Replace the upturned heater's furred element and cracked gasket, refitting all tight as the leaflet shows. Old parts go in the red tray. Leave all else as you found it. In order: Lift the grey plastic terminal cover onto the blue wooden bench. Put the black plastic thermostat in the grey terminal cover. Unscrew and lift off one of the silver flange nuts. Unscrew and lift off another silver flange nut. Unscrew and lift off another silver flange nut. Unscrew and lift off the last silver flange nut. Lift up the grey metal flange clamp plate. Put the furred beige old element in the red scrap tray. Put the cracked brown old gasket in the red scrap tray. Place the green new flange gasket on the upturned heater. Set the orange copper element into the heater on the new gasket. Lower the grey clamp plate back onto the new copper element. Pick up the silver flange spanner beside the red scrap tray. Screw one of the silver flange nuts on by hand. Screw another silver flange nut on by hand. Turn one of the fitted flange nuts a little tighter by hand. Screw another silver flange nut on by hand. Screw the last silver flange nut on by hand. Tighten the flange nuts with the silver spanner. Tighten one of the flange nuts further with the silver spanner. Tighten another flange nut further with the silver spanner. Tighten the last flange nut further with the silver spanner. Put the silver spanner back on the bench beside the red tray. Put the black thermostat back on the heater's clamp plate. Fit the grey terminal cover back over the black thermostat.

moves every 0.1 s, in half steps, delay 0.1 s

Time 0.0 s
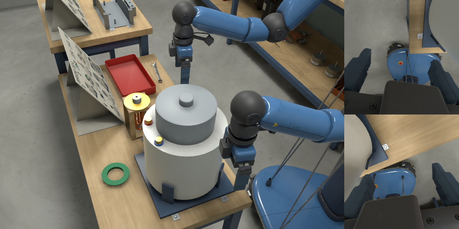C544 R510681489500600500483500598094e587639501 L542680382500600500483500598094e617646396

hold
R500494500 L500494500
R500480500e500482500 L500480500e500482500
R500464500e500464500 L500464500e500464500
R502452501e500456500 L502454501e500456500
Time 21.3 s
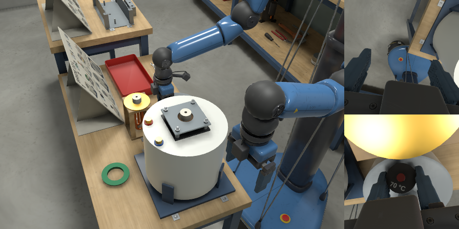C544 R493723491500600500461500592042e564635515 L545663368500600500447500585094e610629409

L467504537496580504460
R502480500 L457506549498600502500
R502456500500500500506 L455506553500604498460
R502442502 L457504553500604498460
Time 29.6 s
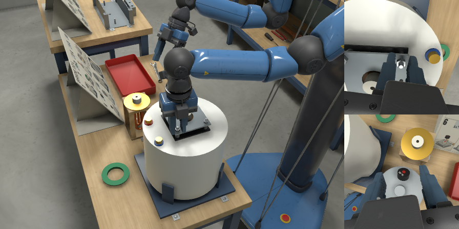C544 R492672493465585460425500567055e591639523 L506675415500600500401500485021e585615424

L500498500500612500500
L502500500502612500500
L502500500502612500500
L500500500500612500500
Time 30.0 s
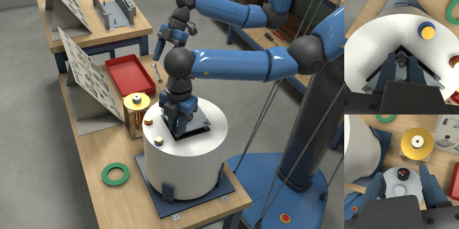C544 R492672493465585460425500567055e591639523 L506675415500600500425500566021e585615424

L500498500500614500500
L500498500500614500500
L500500500500612500500
L500500500500612500500
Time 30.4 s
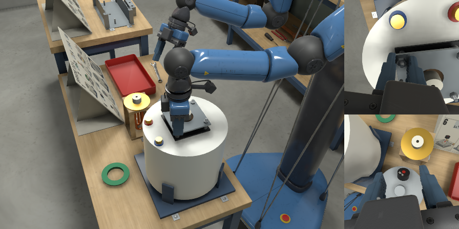C544 R492672493465585460425500567055e591639523 L505674415500600500502500600021e585615424

L500498500500612500500
L500498500500612500500
L502500500500614500500
L502500500500614500500
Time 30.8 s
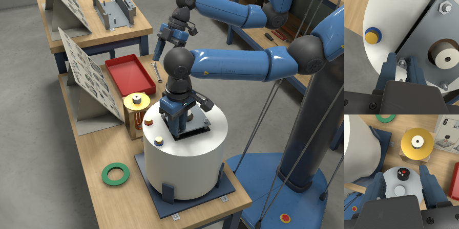C544 R492672493465585460425500567055e591639523 L505674415500600500578500563021e585615424

L500500500500612500500
L500500500500612500500
L500500500502612500500
L500500500502604500479
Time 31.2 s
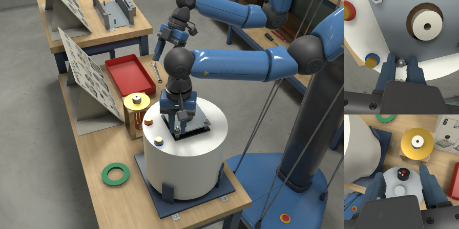C544 R492672493465585460425500567055e591639523 L506675415500600500598500481021e585615424

L500498500500566500500
hold
L500498500500504502500
hold
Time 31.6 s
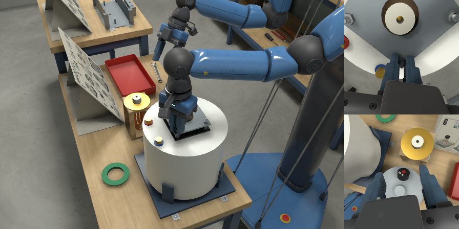C544 R492672493465585460425500567055e591639523 L505674415501600500583500444012e585615424

hold
hold
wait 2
L502498500500452500500
L502498500500402500500
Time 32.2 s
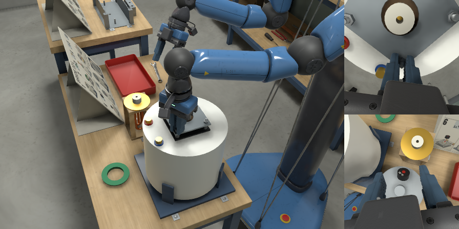C544 R492672493465585460425500567055e591639523 L505674415500600500585500448012e585615424

L502498502500388500500
L502498502500388500500
L502498502500388500500
L502498500500388500500
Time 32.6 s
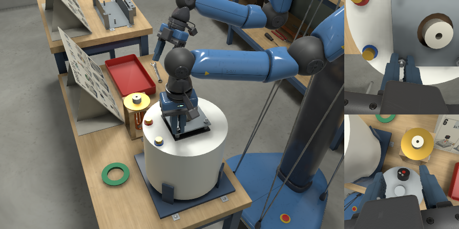C544 R492672493465585460425500567055e591639523 L506674415500600500595500531012e585616424

L502498500500386500500
L500498500500386500500
L500498500500388498500
L500498500500388500500
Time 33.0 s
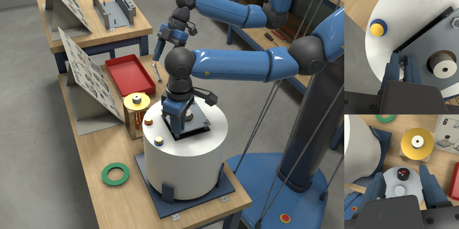C544 R492672493465585460425500567055e591639523 L506674415500600500537500593012e585616424

L500498500500388500500
L500498500500388500500
L500498500500386500500
L500498498500386500500
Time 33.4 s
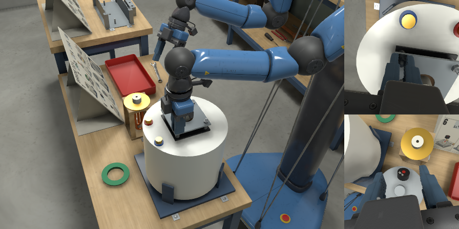C544 R492672493465585460425500567055e591639523 L506674415500600500453500588012e585616424

L500498498500388500500
L500498498500388500500
L500498498500386500500
L500498498500386500500
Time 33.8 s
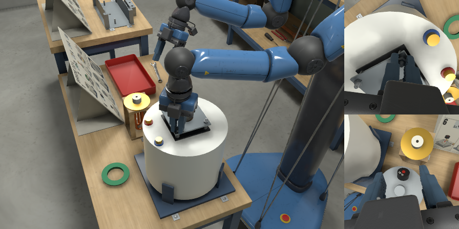C544 R492672493465585460425500567055e591639523 L506674415500600500402500521012e585616424

L502498498500388500500
L502498498500388498500
L502498498500386498500
L502498498498386498500
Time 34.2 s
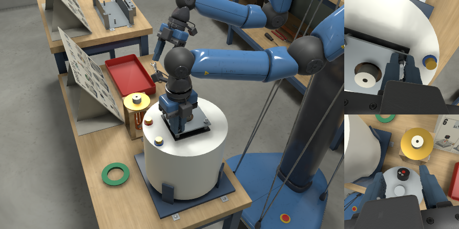C544 R492672493465585460425500567055e591639523 L505674415500600500421500439012e585616424

L502498498498388498500
L502498498500394500500
L504498498500434500500
L504498500500478500510
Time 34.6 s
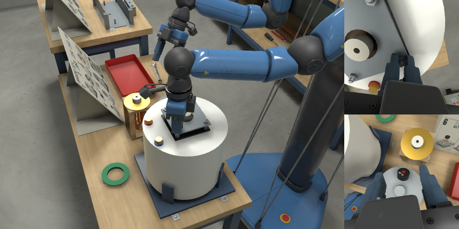C544 R492672493465585460425500567055e591639523 L505674415500600500489500401012e585615424

L504498500500498500509
hold
hold
L502500500500510500500
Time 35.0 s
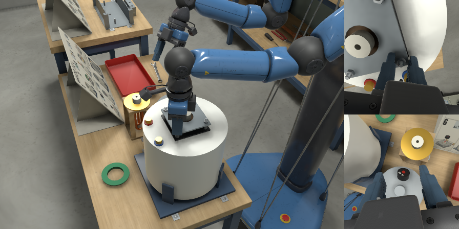C544 R492672493465585460425500567055e591639523 L506674415500600500493500400022e585616424

L500500500500548500500
L498500500500590500500
L500500500500610500500
L500500500500614500500
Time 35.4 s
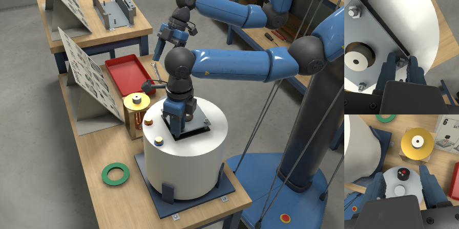C544 R492672493465585460425500567055e591639523 L506674415500600500448500414021e585616424

L500498500500614500500
L502498500500612500500
L502500502500612500500
L500500502500614500500
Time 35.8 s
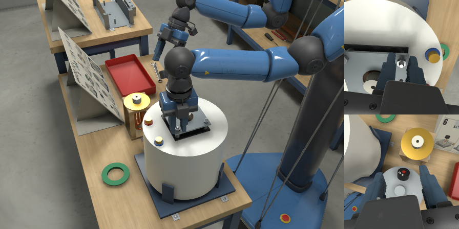C544 R492672493465585460425500567055e591639523 L506674415500600500401500485021e585616424

L500500500500614500500
L500500500500612500500
L500500500500612500500
L500498500500612500500
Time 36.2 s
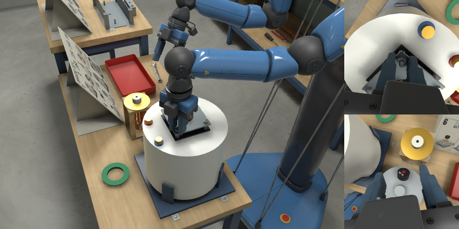C544 R492672493465585460425500567055e591639523 L506674415500600500425500566021e585616424

L500498500500612500500
L502500500500614500500
L502500500500614500500
L500500500500612500500
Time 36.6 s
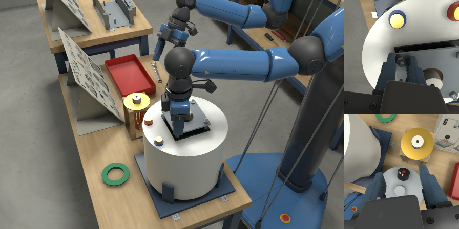C544 R492672493465585460425500567055e591639523 L506674415500600500502500600021e585616424

L500498500500612500500
L500498500500612500500
L500500500500612500500
L500500500500612500500
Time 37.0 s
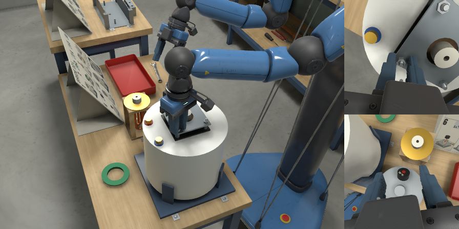C544 R492672493465585460425500567055e591639523 L506674415500600500578500563021e585616424

L500500500500612500500
L500500500500612500500
L500498500500612500500
L500498500500606500479
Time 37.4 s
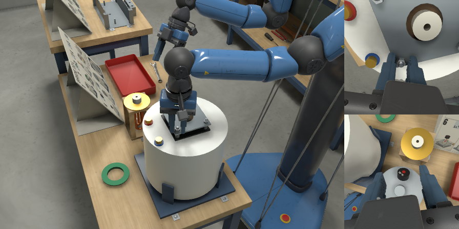C544 R492672493465585460425500567055e591639523 L506674415500600500598500481021e585615424

L500498500500566500500
L502500500500524500500
hold
L502500500
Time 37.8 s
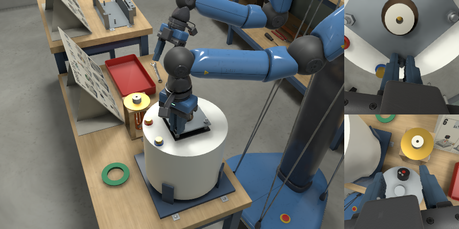C544 R492672493465585460425500567055e591639523 L505674415500600500582500443012e585615424

hold
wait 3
L502500500500452500500
L502500500500402500500
L502500500500388500500
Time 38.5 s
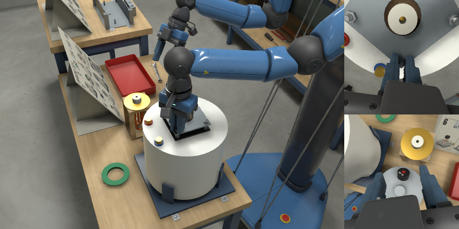C544 R492672493465585460425500567055e591639523 L505674415500600500590500457012e585615424

L502500500500388500500
L502500500500388500500
L502500500500386500500
L502500500500386500500
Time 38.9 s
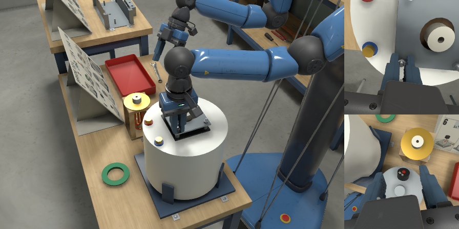C544 R492672493465585460425500567055e591639523 L506674415500600500591500541012e585616424

L502500500500388500500
L502500500500388500500
L502500500500388498500
L502500500500386498500
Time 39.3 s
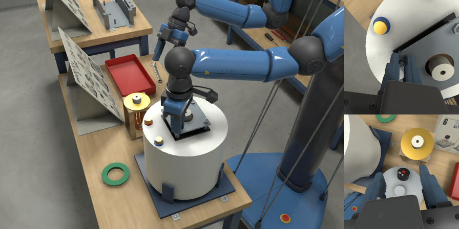C544 R492672493465585460425500567055e591639523 L506674415500600500528500596012e585616424

L502500500500386500500
L502500500500386500500
L502500500500388498500
L502500500500388500500
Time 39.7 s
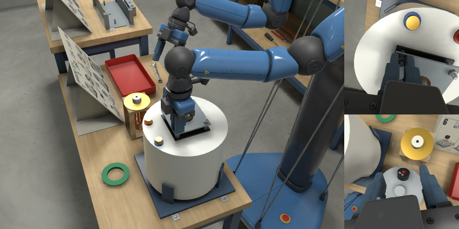C544 R492672493465585460425500567055e591639523 L506674415500600500444500583012e585616424

L502500500500386500500
L502500500500386498500
L502500500500388498500
L502500500500388500500
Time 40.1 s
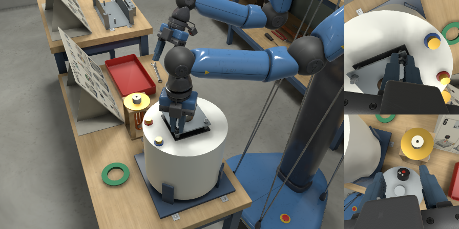C544 R492672493465585460425500567055e591639523 L505674415500600500400500510012e585616424

L502500500500388500500
L502500500500386498500
L502500500500388500500
L502500500500388500500
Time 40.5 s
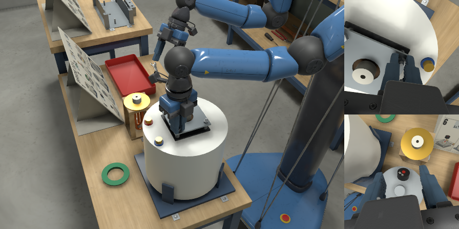C544 R492672493465585460425500567055e591639523 L505674415500600500428500430012e585616424

L502500500500396498500
L502500500500434500500
L502500500500478500510
L502500500500498498509
